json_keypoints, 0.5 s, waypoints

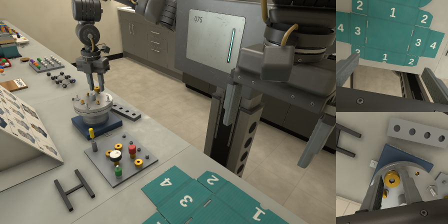R 409 -325 140, 0 0 -100, -62 78 0, 31. L 424 345 323, 0 0 -100, 0 -100 0, 110. Base. Camera 697 438 517, -56 -63 -53, -76 65 3
{"right": {"points": [408.8, -325.0, 260.2, 424.6, -344.9, 140.2, 392.7, -304.7, 140.3]}, "left": {"points": [423.8, 345.5, 443.4, 423.9, 280.5, 323.4, 423.8, 410.5, 323.4]}, "base": [0.0, 0.0, 0.000]}

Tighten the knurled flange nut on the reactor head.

{"right": {"points": [408.5, -324.7, 260.1, 432.4, -316.1, 140.0, 383.9, -333.2, 140.2]}, "left": {"points": [423.8, 345.5, 443.4, 423.9, 280.5, 323.4, 423.8, 410.5, 323.3]}}
